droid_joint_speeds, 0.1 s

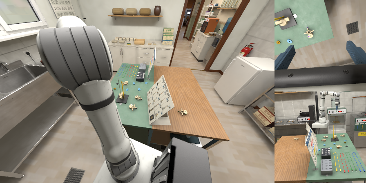R joints 39 4 96 0 79 -40, 402 -276 451, 0 0 -100, 0 100 0, 110. Torso joints 520. Base. Head -68 43. Camera -41 76 777, 28 -68 -68, -93 -38 0

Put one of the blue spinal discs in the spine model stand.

[-0.16, 0.03, -0.02, -0.05, -0.01, 0.17, 0.00, 0.000, 0.179, 0.004, 0.40, 0.00, 0.00]
